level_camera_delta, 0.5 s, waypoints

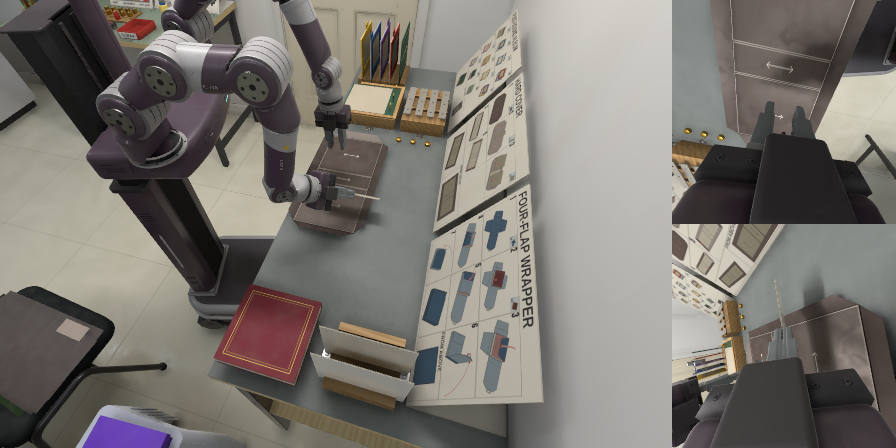R 9 695 647, 72 57 40, -21 72 -66, 1. L -20 676 839, 8 100 -2, -95 8 29, 28. Base. Camera 1604, -3 79 61, 100 3 0

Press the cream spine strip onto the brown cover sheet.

R483527608520500493499 L500500501 B500500500
